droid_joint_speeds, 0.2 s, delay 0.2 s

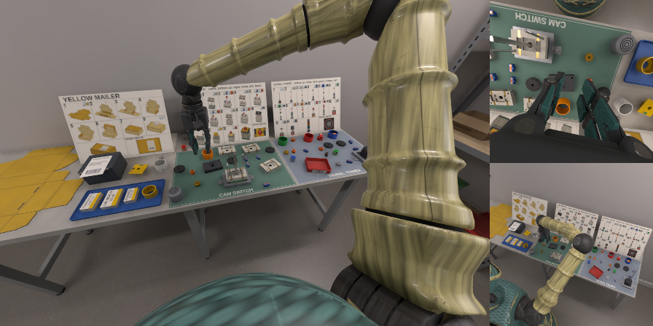R joints 137 27 51 109 -52 -68 75, 661 -59 150, -1 0 -100, 27 96 -1, 33. Torso joints 421. Base. Camera 129 -31 517, 70 -27 -66, -36 -93 0

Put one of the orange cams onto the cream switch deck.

[-0.33, -0.15, 0.11, -0.13, -0.19, 0.07, -0.84, 0.70, 0.003, 0.000, 0.000, 0.00]
